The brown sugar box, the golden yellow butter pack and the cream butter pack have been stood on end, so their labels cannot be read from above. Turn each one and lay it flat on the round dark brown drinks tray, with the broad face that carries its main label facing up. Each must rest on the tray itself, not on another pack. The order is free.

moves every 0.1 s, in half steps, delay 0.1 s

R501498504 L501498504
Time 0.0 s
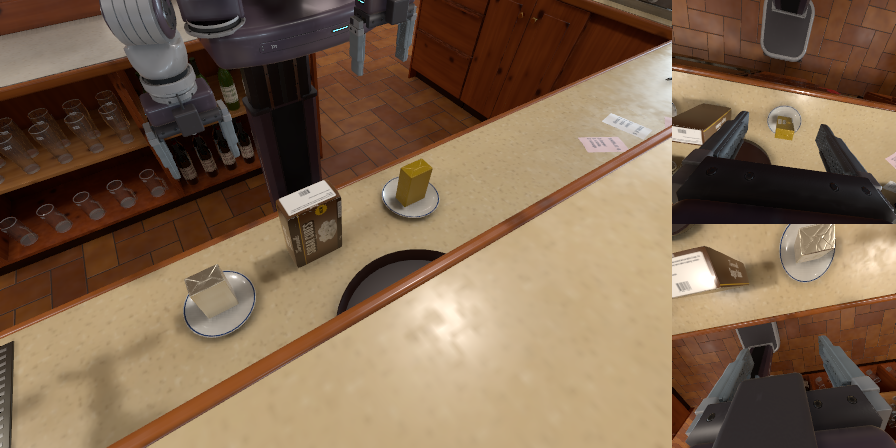C552 R440597360500600501414500450094e436482400 L518580412500600500587500550094e516473460

R505498503500510500500
R512498500500526500500
R520498498500534500500
R524498497500536500500
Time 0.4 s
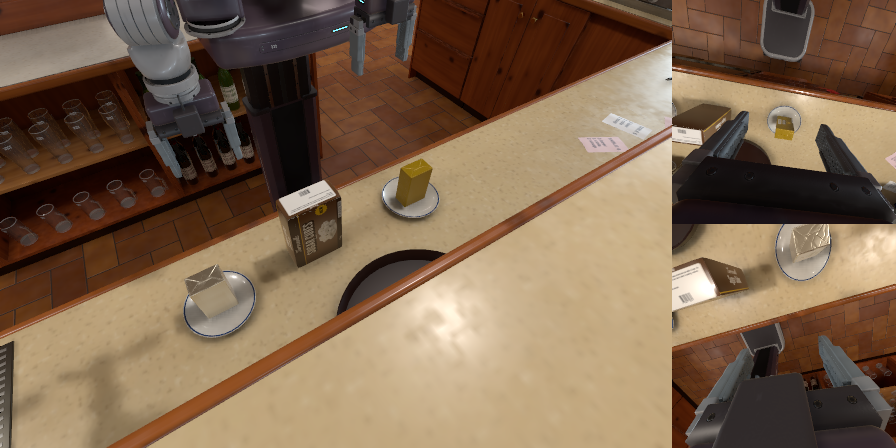C552 R442597360500600501407500464094e437483400 L518580412500600501587500550094e516473460

R530498496498538500500
R536500495498538500500
R540500496500538498500
R542498493500536498500
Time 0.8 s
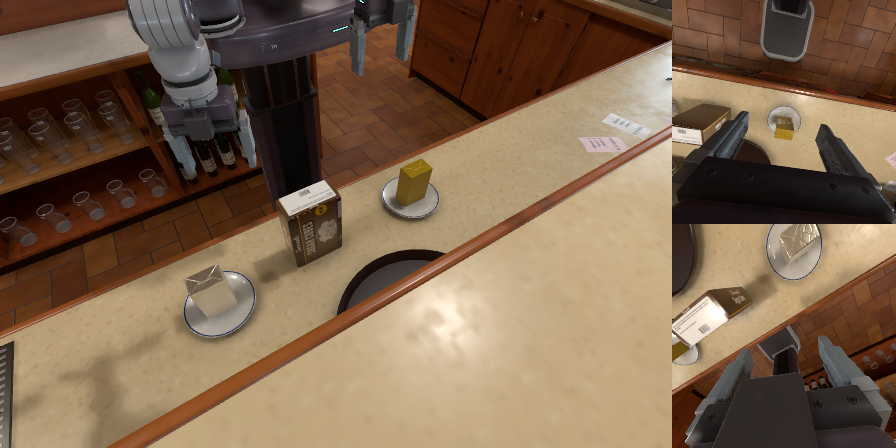C552 R449597358500600501400500493094e441484399 L518580412500600501587500550094e516473460

R545498493500536498500
R547500492500538500500
R547500492500538500500
R547502492500536498500
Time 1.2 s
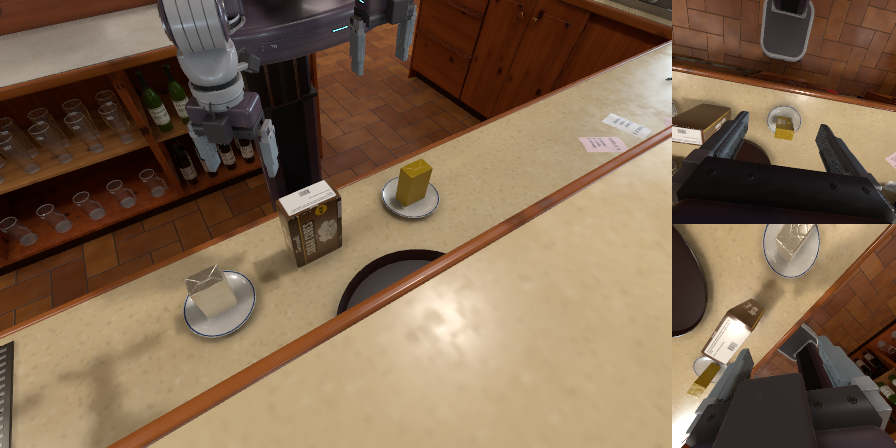C552 R459598356499600501402499521094e447486398 L518580412500600501587500550094e516473460

R549502492498536498500
R547502492500538498500
R545502493500538498500
R545504493500536498500
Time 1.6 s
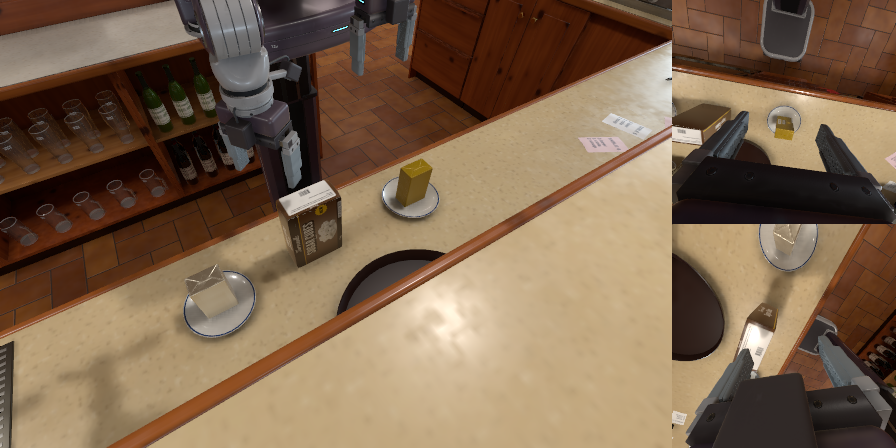C552 R470599354500600501412499548094e452489396 L518580412500600500587500550094e516473460

R543504491500536498500
R539506492500538500500
R536508495498538500500
R532508495498536498500
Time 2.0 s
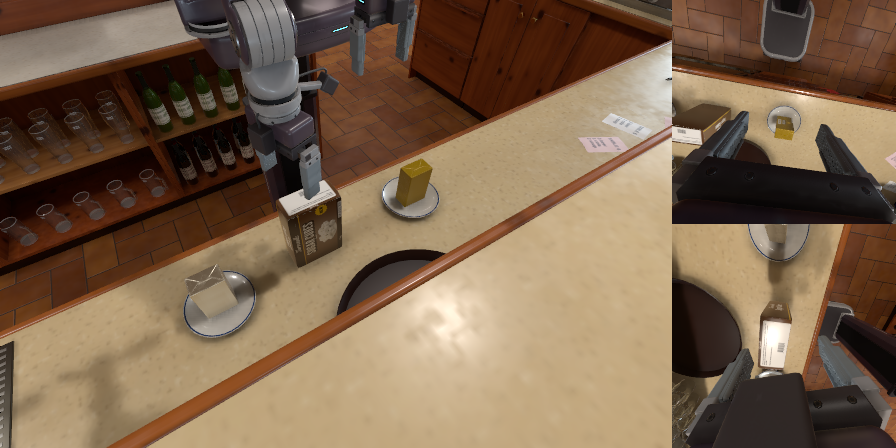C552 R478600351499600501430499571094e457492394 L518580412500600500587500550094e516473460

R526510497500536498500
R518510498500538498500
R512508500500528498500
hold
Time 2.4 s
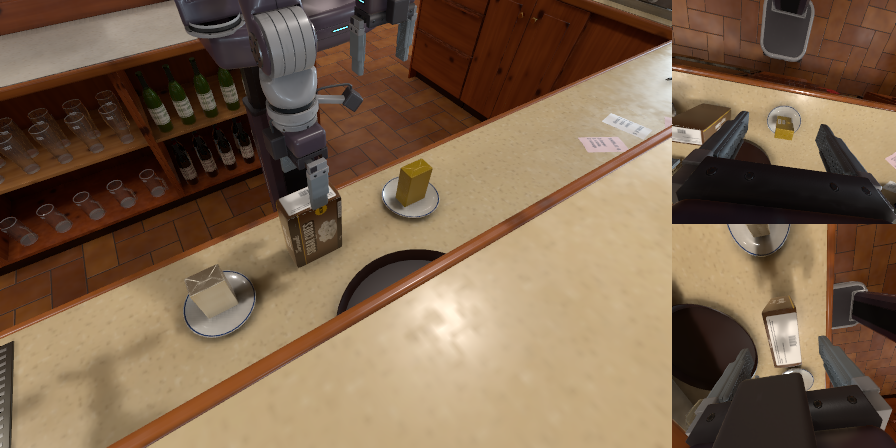C552 R483603350500600501450499587094e460495393 L518580412500600500587500550094e516473460

hold
hold
hold
hold
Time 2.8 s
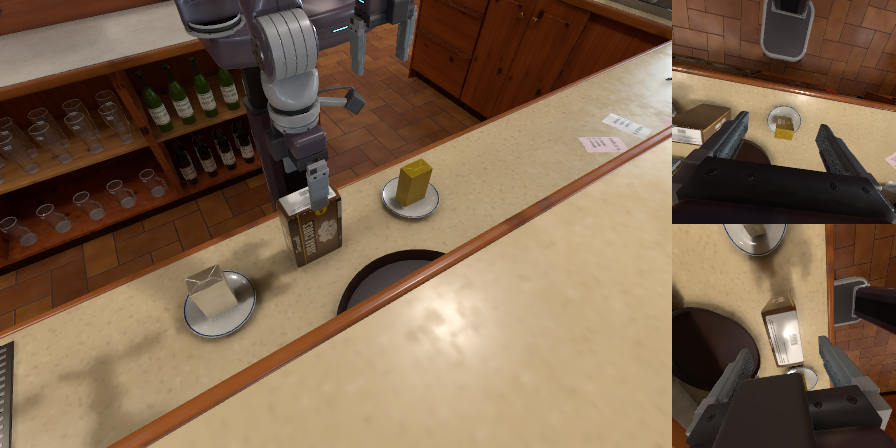C552 R483603350500600501451500587094e460495393 L518580412500600500587500550094e516473460

R501496504
R499496506
hold
hold
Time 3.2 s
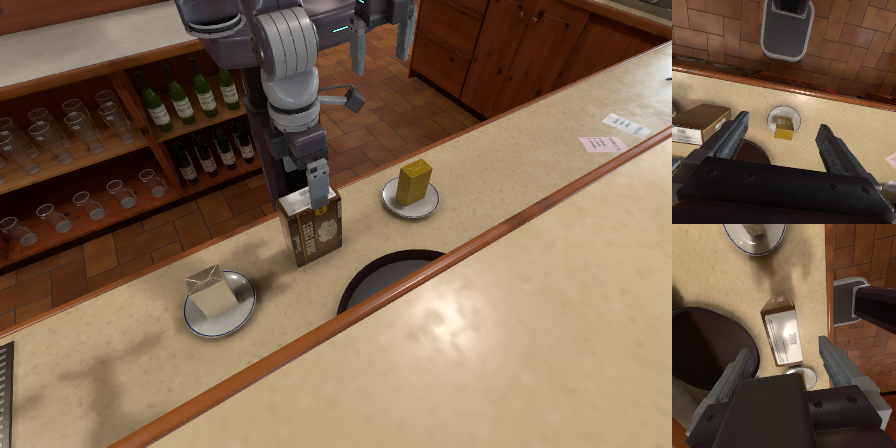C552 R483603351500600501451500587094e460494393 L518580412500600501587500550094e516473460

R500502502
R499520506
R496542509498498500500
R495558507
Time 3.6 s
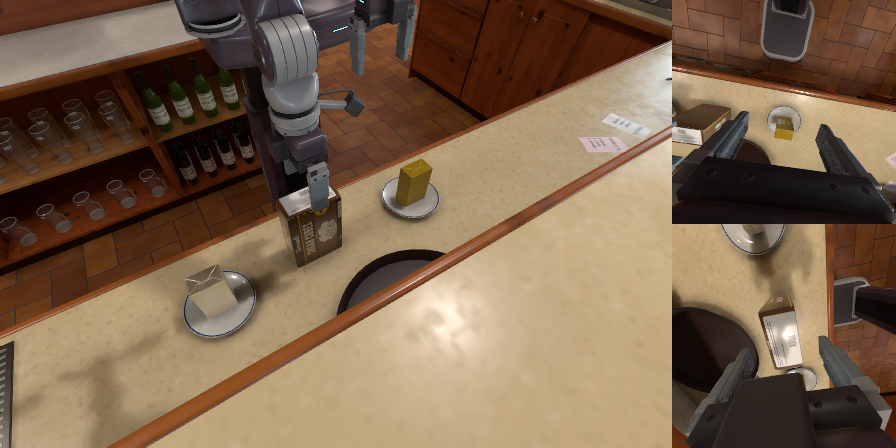C552 R483607351500600500450500587094e461497391 L518580412500600500587500550094e516473460

R499562504500500500490
R501556504
R500546502500500500485
R498530502
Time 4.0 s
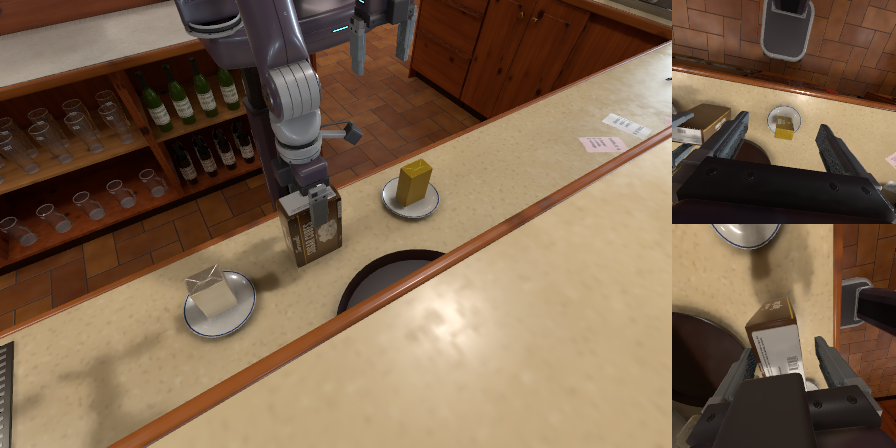C552 R483620352500600501450499587072e463505387 L518580412500600500587500550094e516473460

R498516502
hold
R500500502
hold
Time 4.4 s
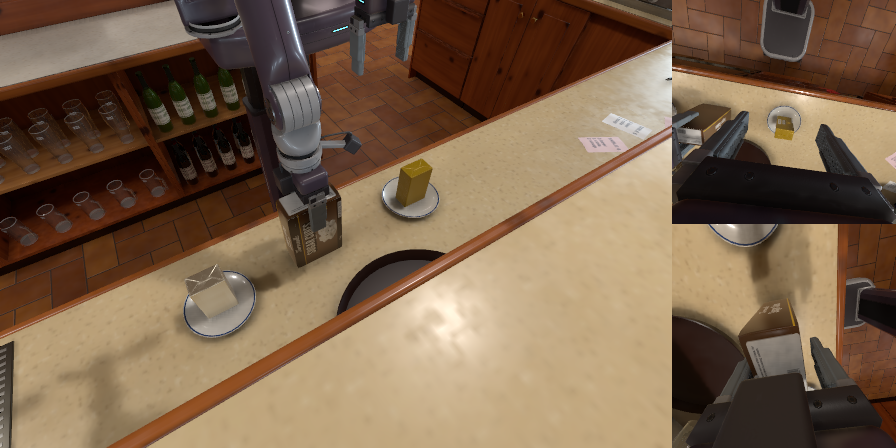C552 R482622352500600501450499587072e464507386 L518580412500600500587500550094e516473460

R500498502498500500460
R500498502498500500460
R499498504500500500460
R499498504502500500490
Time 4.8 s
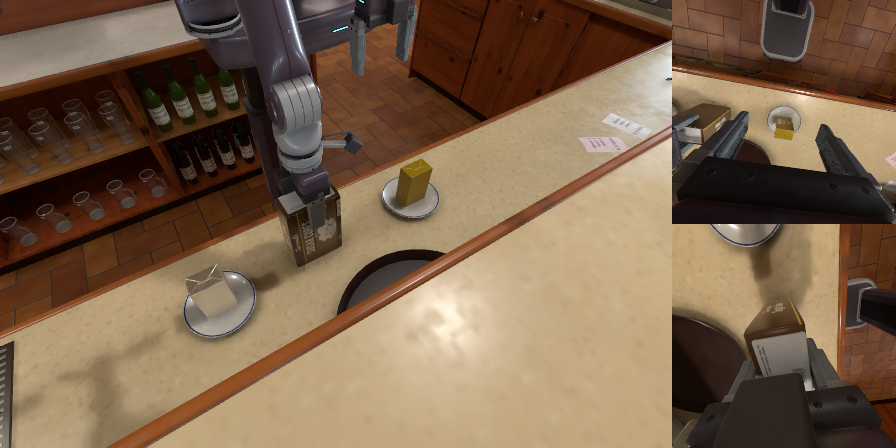C552 R483622351500600500450500587058e464507386 L518580412500600501587500550094e516473460

R499498504500500500490
R497498505500500500490
hold
R499498504
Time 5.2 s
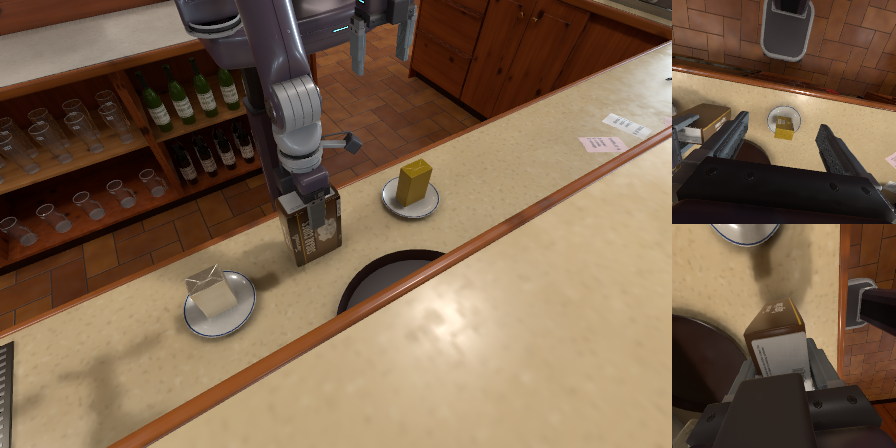C552 R483622352500600500450500586058e464507386 L518580412500600500587500550094e516473460

hold
hold
hold
R499484504
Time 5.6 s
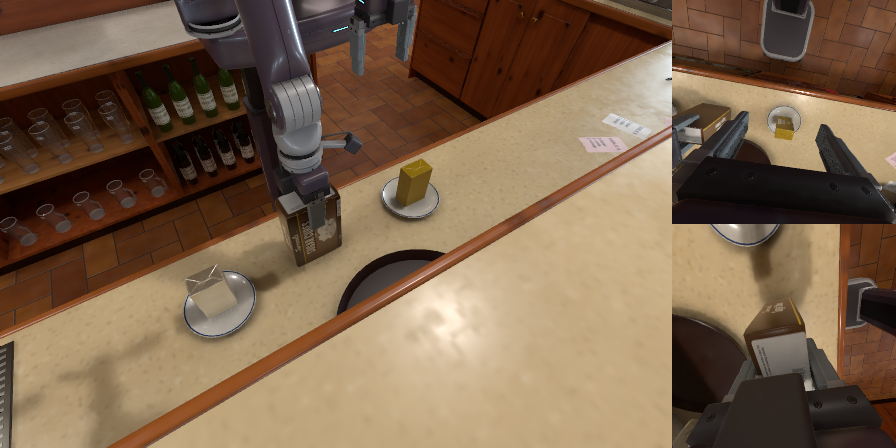C552 R483622351500600500450500587058e464507386 L518580412500600501587500550094e516473460

R498470502500500498500
R510452488489496488500
R518446478479490478500 L499498504
R524444468476488474500
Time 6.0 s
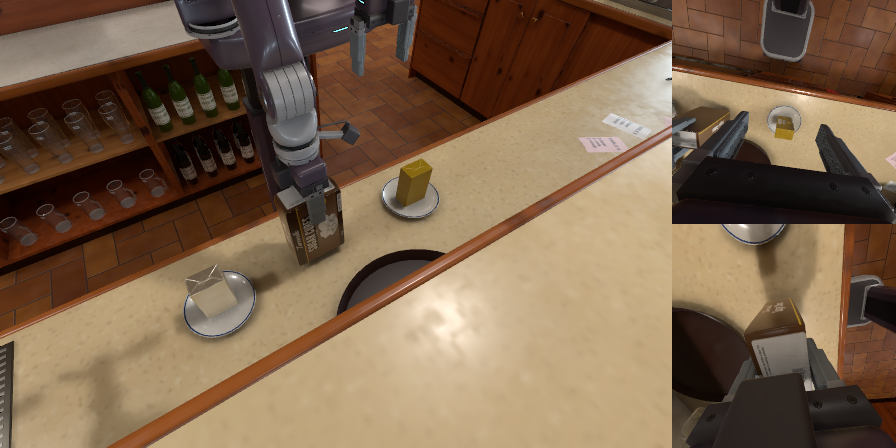C552 R485616349510599493447511584059e461501389 L518580412500600501587500550094e516473460

R528446459476490474500
R534450448476490474500
R535452442475490477500
R536462437472490475500
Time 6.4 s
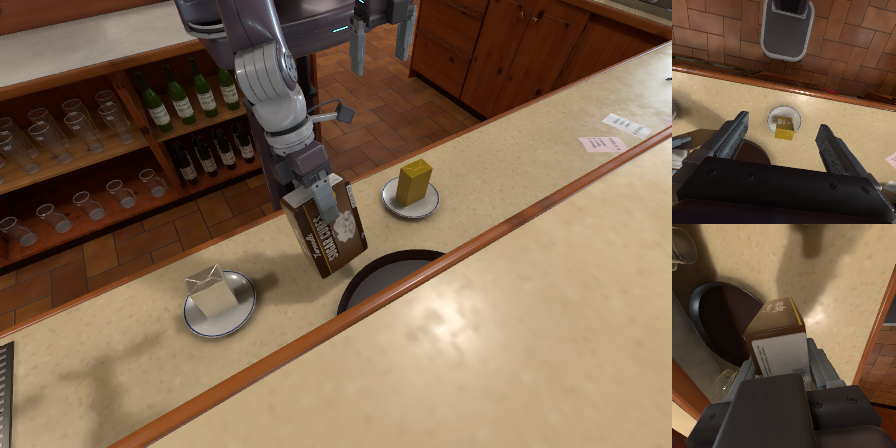C552 R492608338529593478445535576058e456499391 L518580412500600501587500550094e516473460

R538474437472492475500
R540488437470492476500
R541498432468492476500
R539512435470492476500
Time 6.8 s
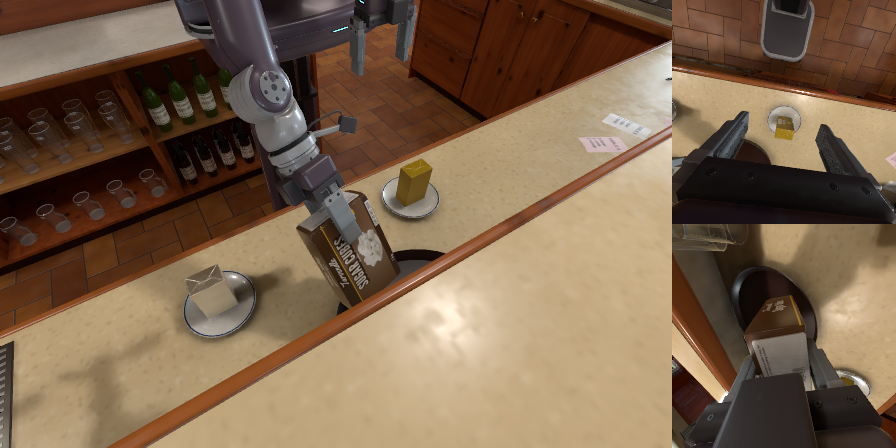C552 R501608324547580463449558563059e454512391 L518580412500600501587500550094e516473460

R539520435468492474500
R538528437468492474500
R535528442468494474500
R532534448466494474500e496626493 Le501502494
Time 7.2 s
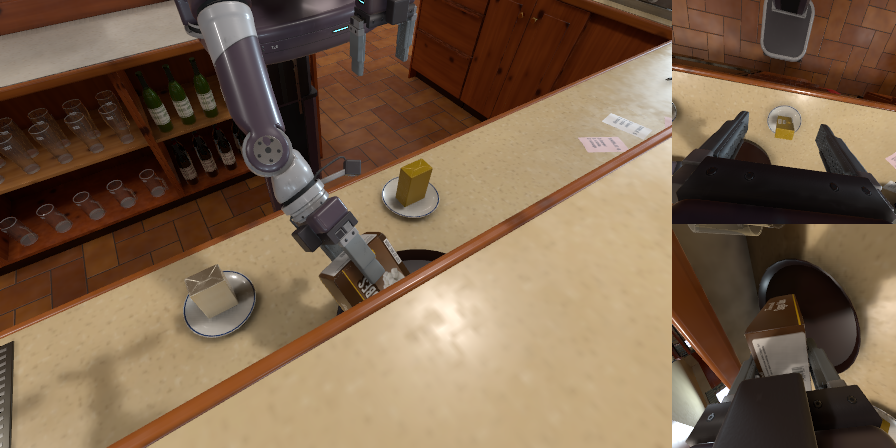C552 R510617310562562452458578546060e453538389 L518580412500600500587500550094e516473460

R528530457466496476500e500618488 Le503500495
R521524465466496476500e500608488 Le501500496
R515518474469496478500e498596488 Le501500496
R506508489478498484500e498558492
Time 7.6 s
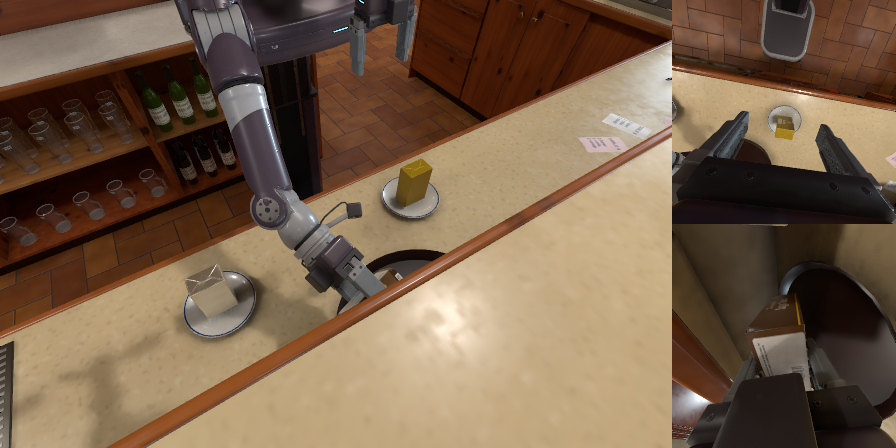C552 R515626301572539443470592525060e453562387 L518580412500600500587500550094e515473460

hold
R500482502
hold
R504490501
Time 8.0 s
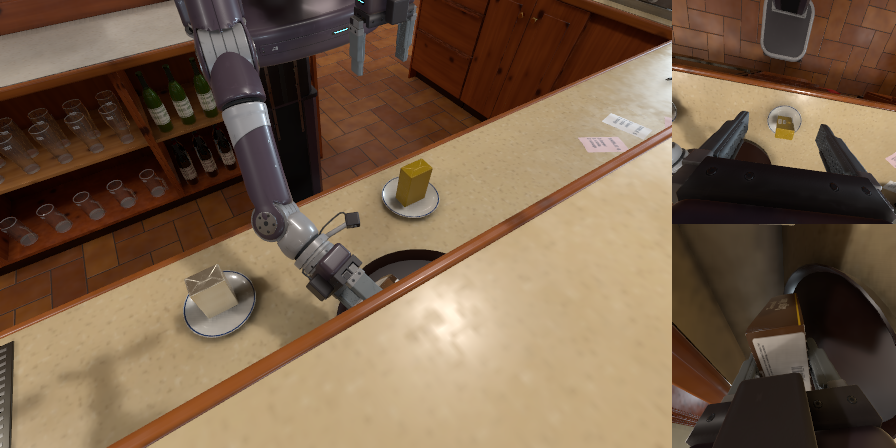C552 R515627301573536442472593523060e453563386 L518580412500600500587500550094e515473460

R515498493495498495500
R527508484e516528478 Le501500496
R533514483497498496500e521528471 Le501498496
R532512485497496496500e519532476 Le501498496
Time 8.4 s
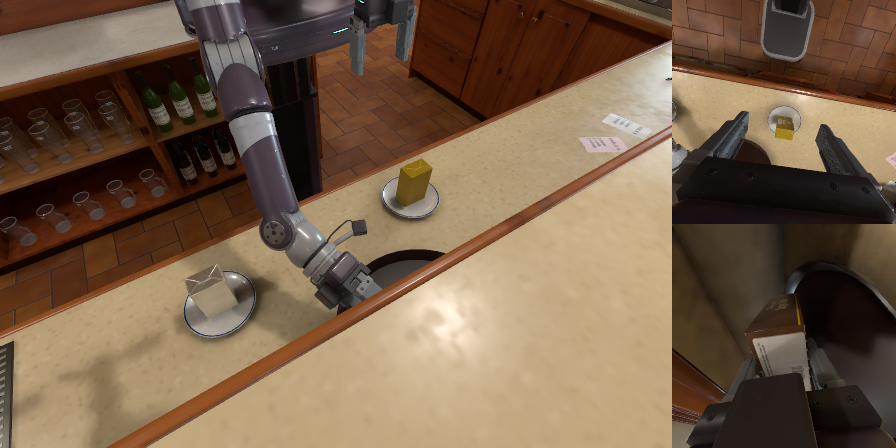C552 R520630297574536443472593522060e456567382 L518580412500600501587500550094e515473460

R519512492e511534485 Le501498496
R508514498498500498532e505530493 Le501498496
R501512504e504518499
hold
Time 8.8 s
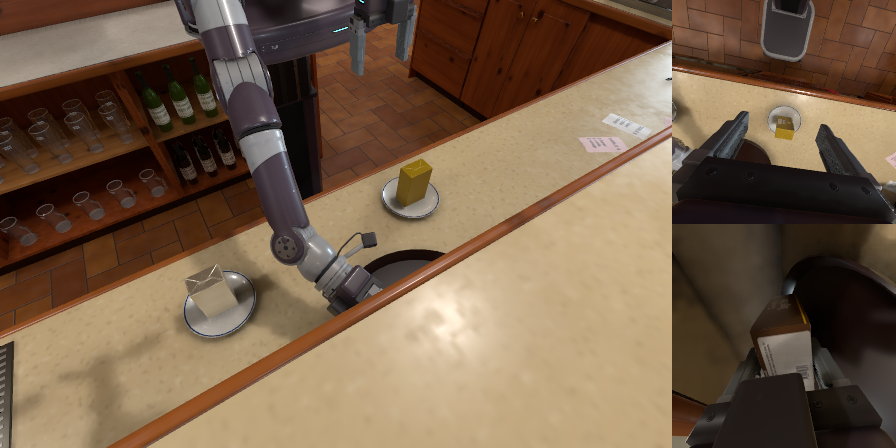C552 R523634295575535444473594521094e458573380 L518580412500600500587500550094e515473460

R499498504498500500500
R501498504500500502500
R506504499509500512500
R509508496517500525500
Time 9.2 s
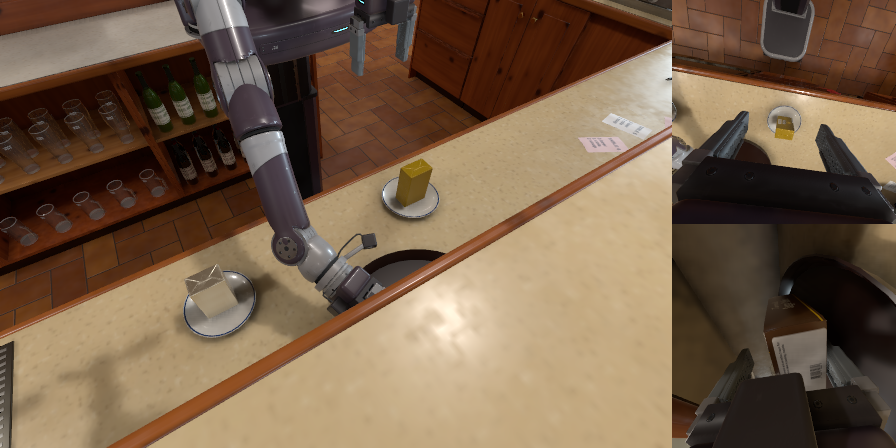C552 R523635295574538444470592524093e459571379 L518580412500600501587500550094e516473460

R508512500523500530500
R501516506523500530500
R486514513520500528500
R472508522520500527500
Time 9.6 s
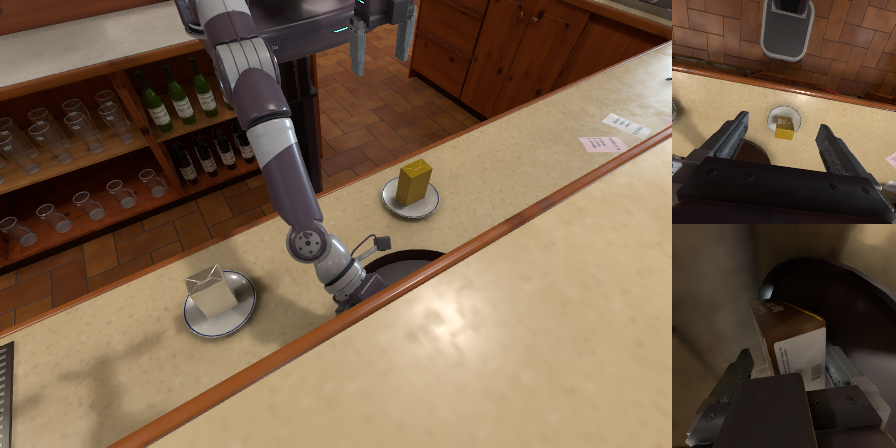C552 R523639295563561453451579537093e463562374 L518580412500600501587500550094e516473460

R465502530514500519500
R465500530507500513500
R471500528506500509500
R478498523
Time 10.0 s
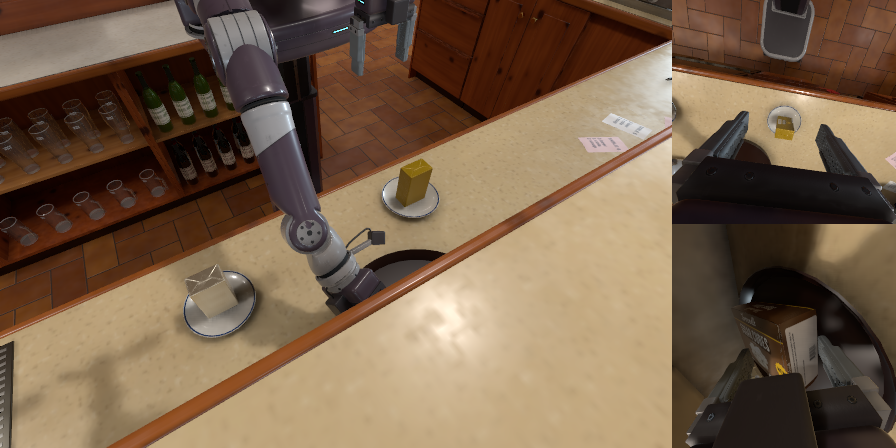C552 R517640300556571458444571543092e463553373 L518580412500600501587500550094e515473460

R481490518
R485490517
R490490510
hold
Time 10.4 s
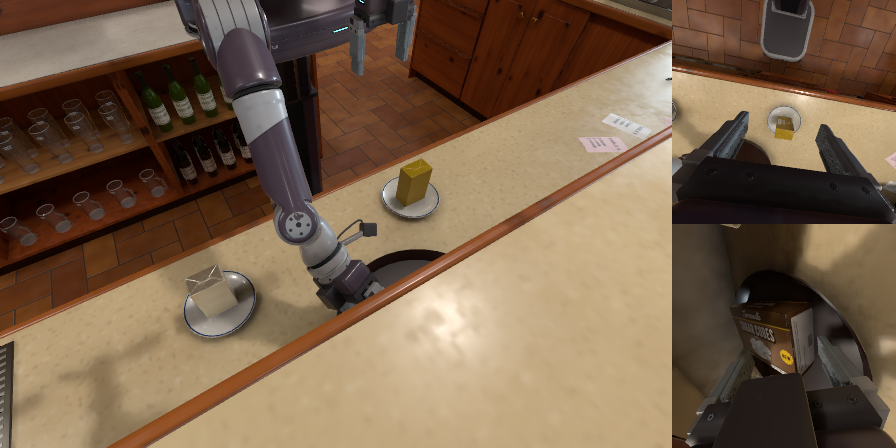C552 R514638302556571458443570543092e462548373 L518580412500600501587500550094e516473460

hold
hold
hold
R490484512
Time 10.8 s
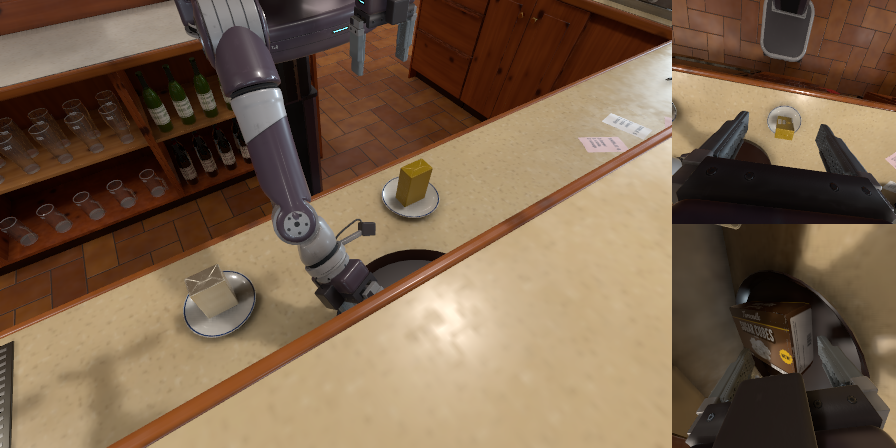C552 R514638302556572458443570543092e462548373 L518580412500600501587500550094e516473460

R476468521
R461454529
R450446533498498502500
R440444535492490510500
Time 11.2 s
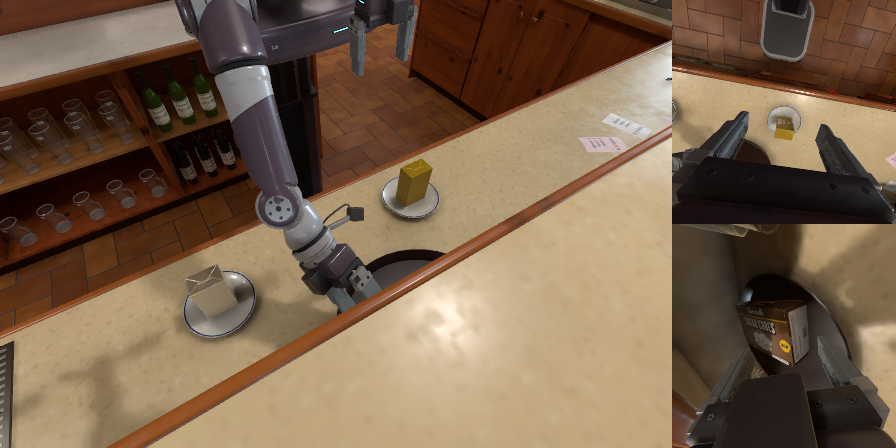C552 R506629307555572457442570543092e457536375 L518580412500600501587500550094e516473460

R430446535483482518500e465428520 Le502498498
R421450535478478521500
R418454536478478523500
R413458534479478525500
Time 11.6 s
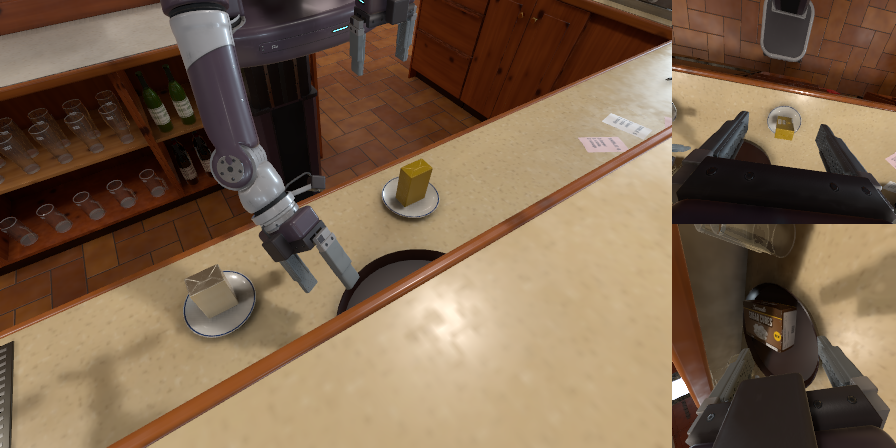C552 R489619314552572454428566523092e448521382 L518580412500600501587500550094e516473459

R411462535478478523500
R407470534478478523500
R407476534479478525500 L502502502498500498500
R408482531481478526500 L511522494488500492500
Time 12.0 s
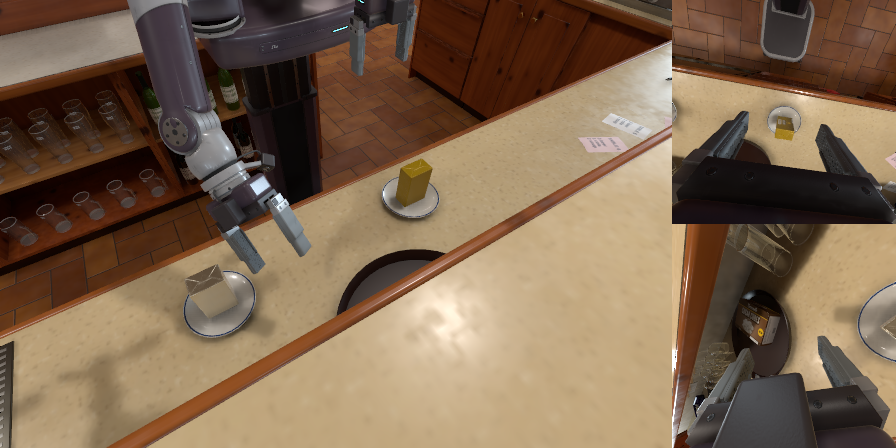C552 R469612321547573450416554499092e438513390 L518580412500600500587500550094e516473459

R410490529481478526500 L521544483477500486500
R412500527481478524500 L530562475470500484500
R417508523483478524500 L533574473470500484500
R430514519485482524500 L530572475475500487500
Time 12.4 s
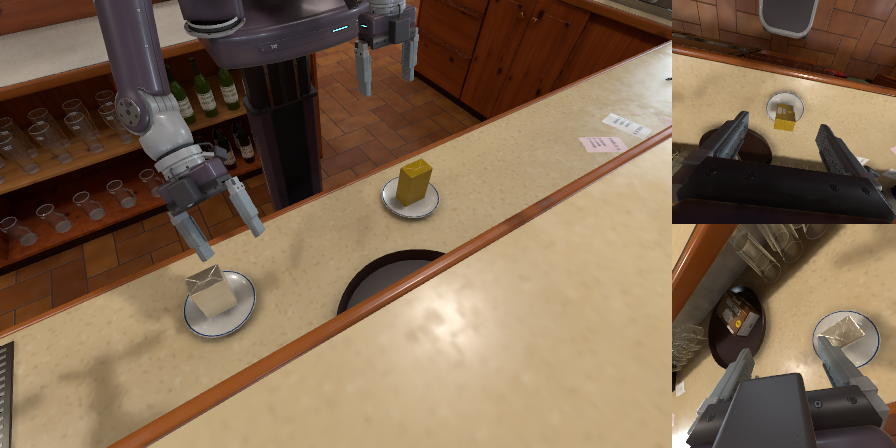C552 R450612327543573447410537478092e428512396 L524594407512598482586499550094e516478452

R444518514486484521500 L522566479478500490500
R450518513488484519500e478514503 L523562481478500490500e499544515
R453520512486484519500 L527564482477500486500
R457524509486484521500 L529572473475500487500
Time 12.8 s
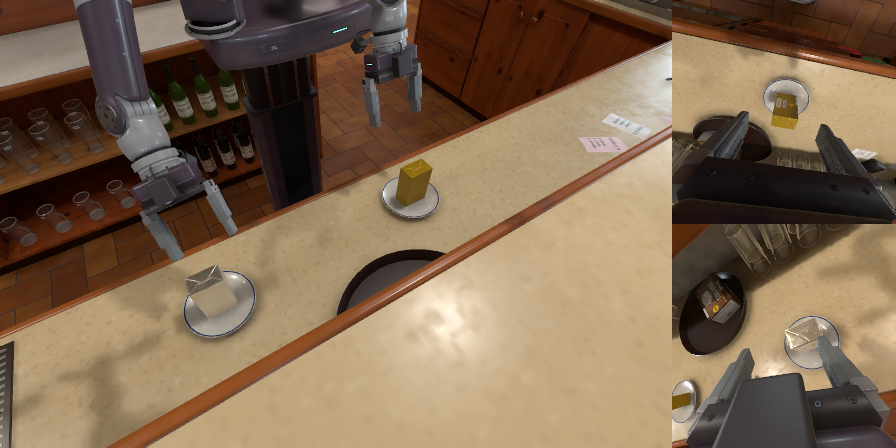C552 R439616329539574445409520463092e423515398 L530608401520592467586499550094e517494451

R464522505488486521500 L526560478477500486500
R474520503488486519500 L524544487479500486500
R480518502490486519500 L522536489479500488500
R486512503493490514500 L514526491484500491500e500538500
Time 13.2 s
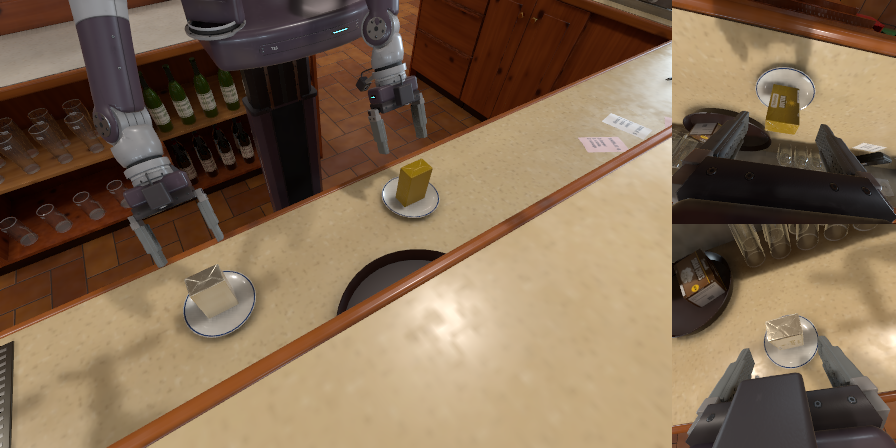C552 R433621329535574442413503451092e421520399 L535620396528584453586499550094e516512458

Le501510485
L500502498
L500498500498500500500
hold
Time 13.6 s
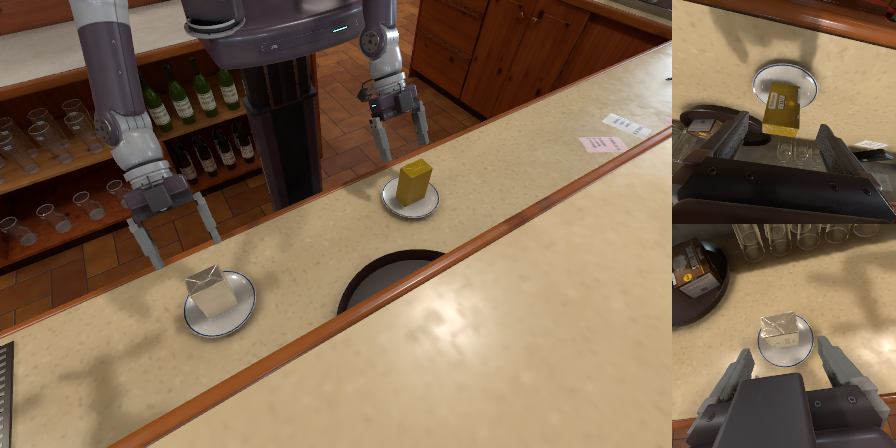C552 R432622329534574442414500450092e421521400 L535622395529582450586500550094e516514456

hold
hold
hold
L501498506
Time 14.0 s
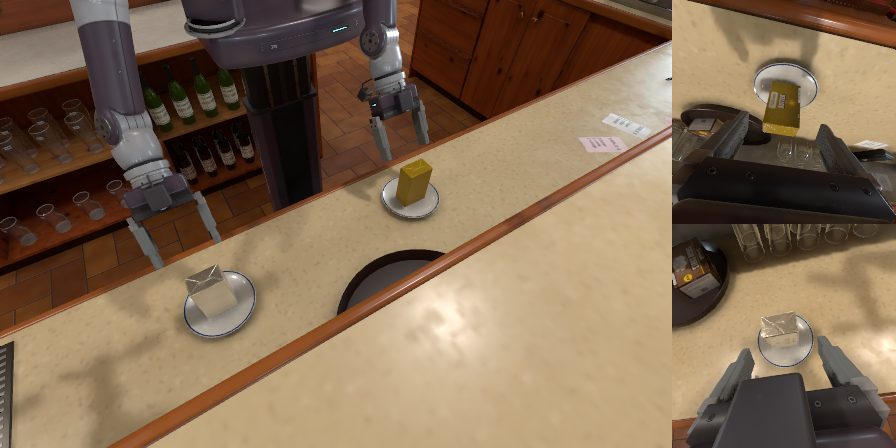C552 R432622329534574442413500450092e421521400 L535622395529582450586500550094e516514456

hold
hold
hold
L508512488e506508478
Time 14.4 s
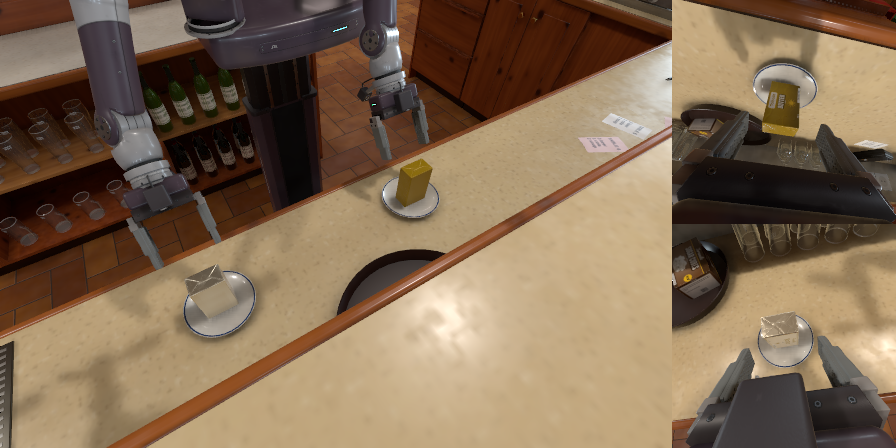C552 R432622329534574442413500450092e421521400 L535621396529581450586500550094e516513457

L515526472e510522461
L519540465
Re500500498 L520548467e514546458
L519546474
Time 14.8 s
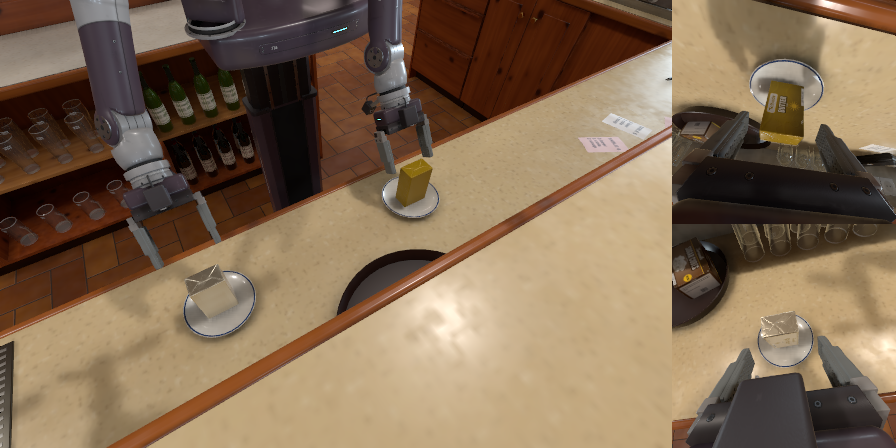C552 R432622329534574442413500450092e421521400 L539630388529582450586500550094e519521447

L514538481498502500486
L508522488
L505512495
hold
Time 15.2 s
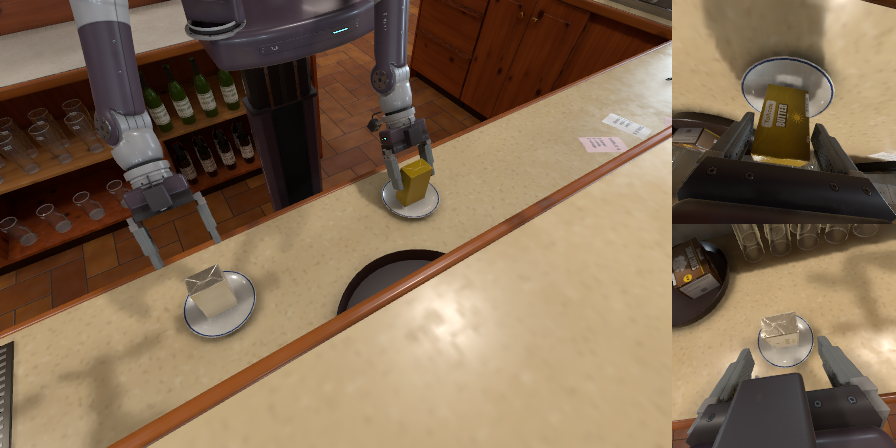C552 R432622329534574442413500450092e421521400 L541636385529581450587500550080e521527444

hold
hold
L500498502500500500460
L500498502500500500460
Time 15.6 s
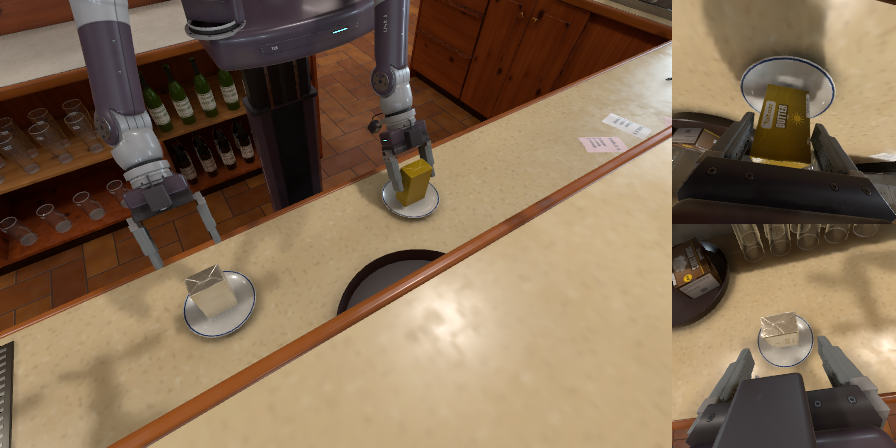C552 R432622329534574442413500450092e421521400 L541636384529581449587500550072e521528444

L500500502500500500460
L501500504500500500490
L501500504500500500490
L501500504500500500490
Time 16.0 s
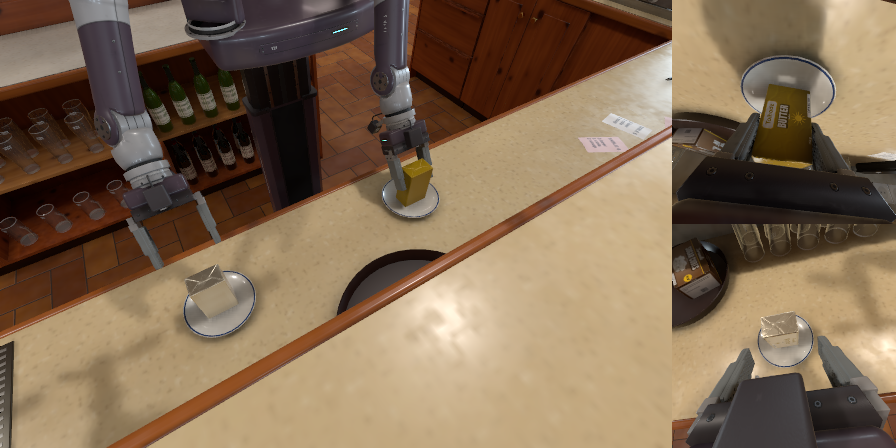C552 R432622329534574442413500450092e421521400 L541636384529581450587500549066e521527444

hold
hold
hold
hold
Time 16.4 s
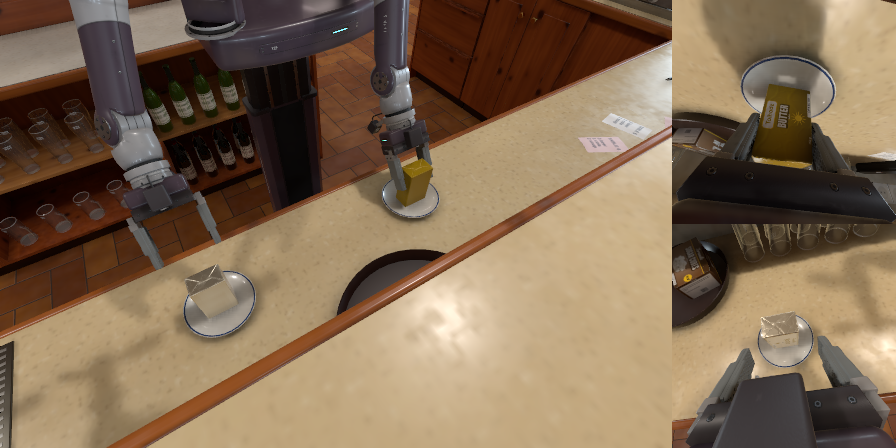C552 R432622329534574442413500450092e421521400 L541636384529581450587500549066e521527444

L500486502
L500470502
L503456493503512493500
L504450489507526484500
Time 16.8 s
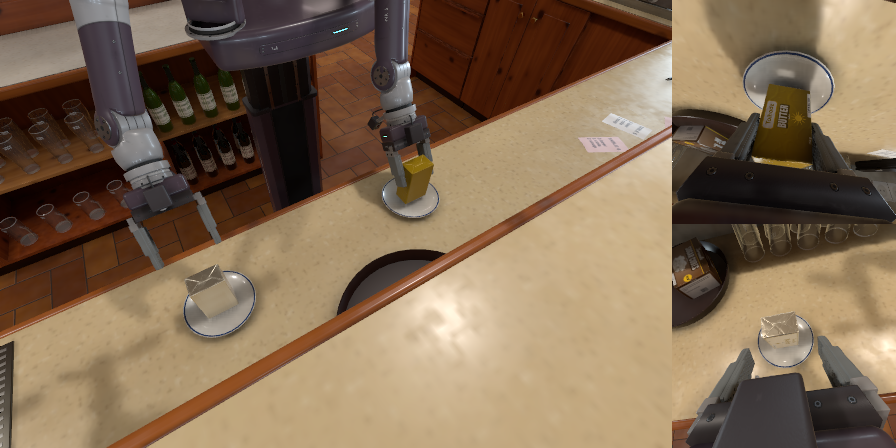C552 R432622329534574442413500450092e421521400 L541631384528582450589497546066e520523445

L503456487510532480500
L504468489512536477500
L503482493520554467500
L502492500527576453500
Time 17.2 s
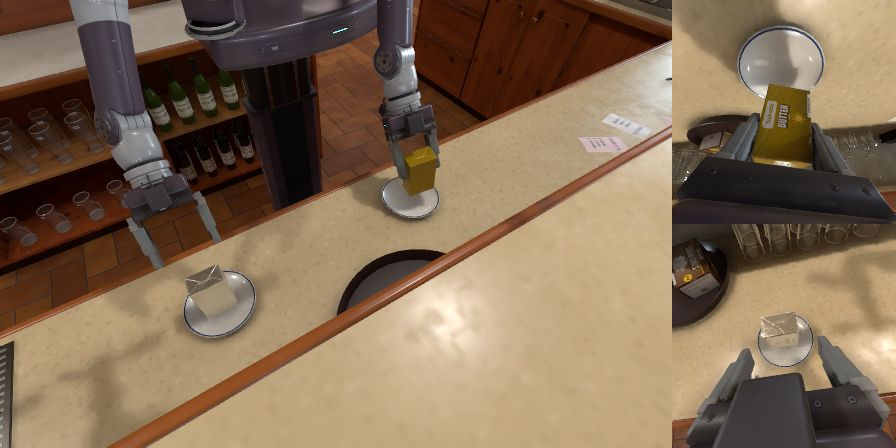C552 R432622329534574442413500450092e421521400 L542625382529582450596476515066e521516442

L502496502528586449500e505490474
L500498502528586449500
R500498502498500500500 L501498504528584449500
L501498504530586447500
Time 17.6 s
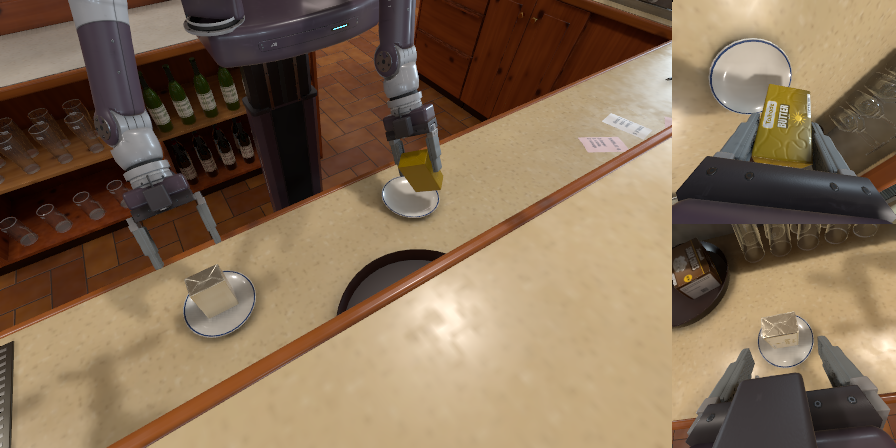C552 R432622329534574442413500450092e421521399 L542625382529582450567445449066e522514437

L500496502530586447500
R501496504 L501498504530586449500
L501498504530586449500
L502496500527582452500
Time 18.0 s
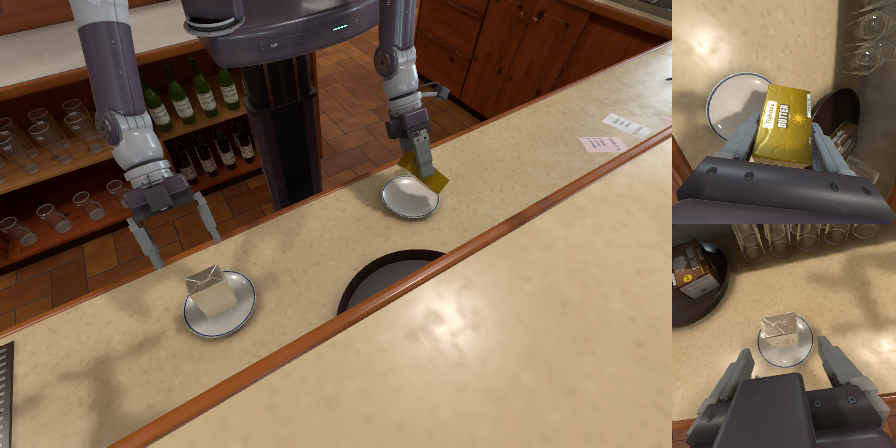C552 R432622329534574441413500450092e421521399 L542625381529582450496449414066e522513434

L503498483517562462500
L507502464503542473500
L509504445497534478500
L512504430496530478500
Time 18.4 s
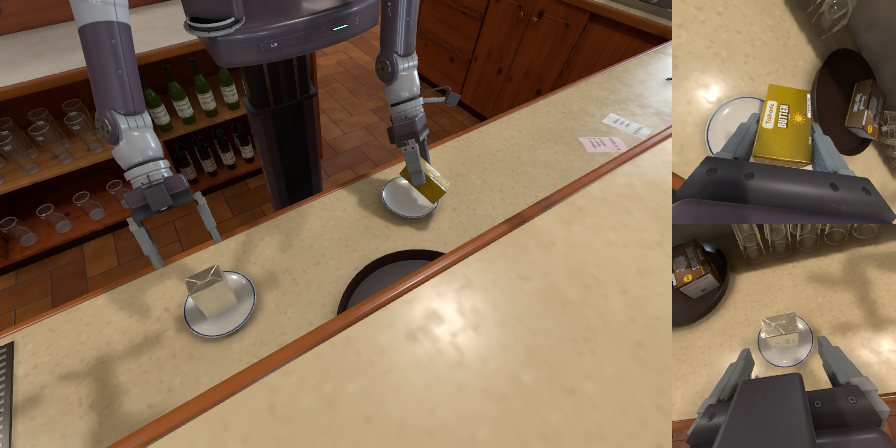C552 R432622329534574441413500450092e421521399 L543625374529578445453461421066e523516430

L514506419496530478500
L515508413496530478500
L516510409495530477500
L516512409495530475500
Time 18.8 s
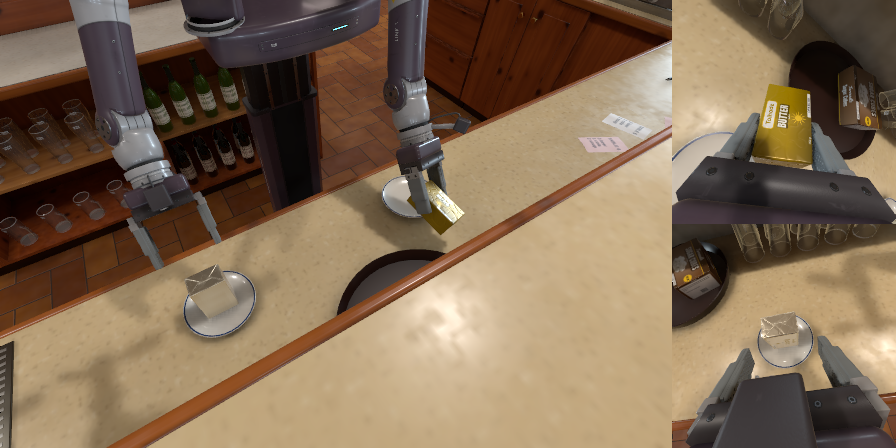C552 R432622329534574441413500450092e421521400 L546628354528572437430470435066e525527424

L516512409495528475500
L517514413495528475500
L516516421493528475500
L514518432493526475500
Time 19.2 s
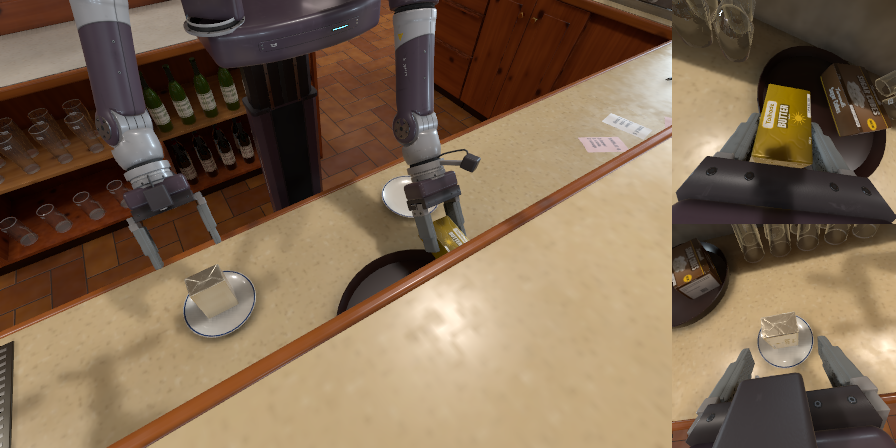C552 R432622329534574441413500450092e421521400 L549633334527565429413485453066e527542418

L511518447494526473500
L508518461494524473500
L506510480495514485500
L501500496497504495500
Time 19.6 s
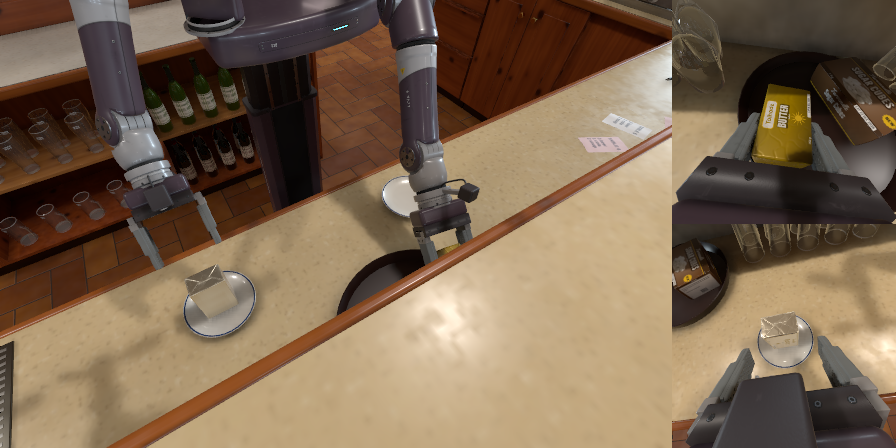C552 R432622329534574441413500450092e421521400 L551637325526559423406500467066e528554417

hold
hold
L501496504
hold
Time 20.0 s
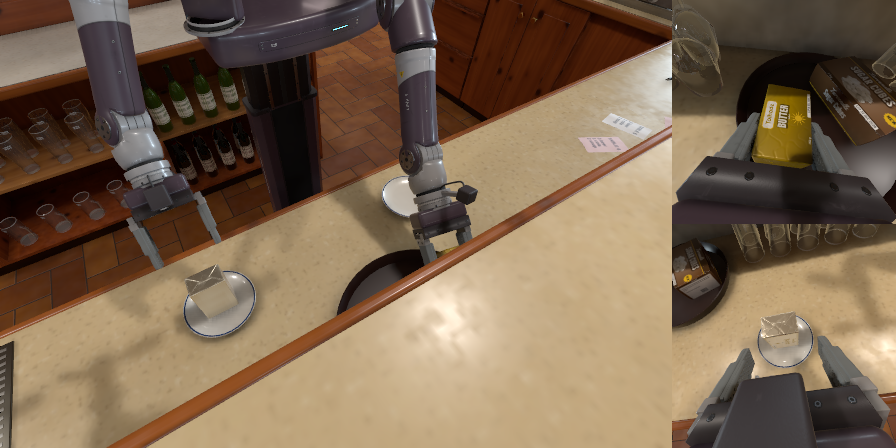C552 R432622329534574441413500450092e421521400 L551637325527558423405500467066e528554417

L503502493500502500500
L506512478
L505518476498502500500
L503520485498502500500
